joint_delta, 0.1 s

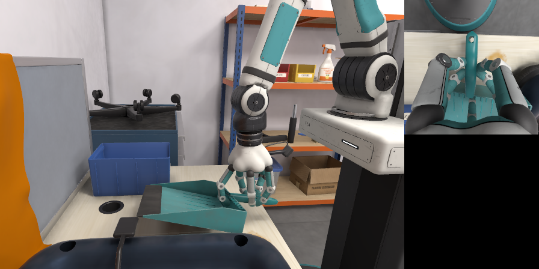R joints -12 22 139 7 23 -32, 368 79 72, -8 3 -100, 79 62 -5, 52, tips 0 -28 147, 20 0 144, 12 9 145, -34 50 143, -14 -8 147. Torso joints 663. Camera 563 621 404, -12 -95 -28, -99 11 3

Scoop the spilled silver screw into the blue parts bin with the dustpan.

R494497482476552530485t504525484i464485478m461480464r525469492l527538464
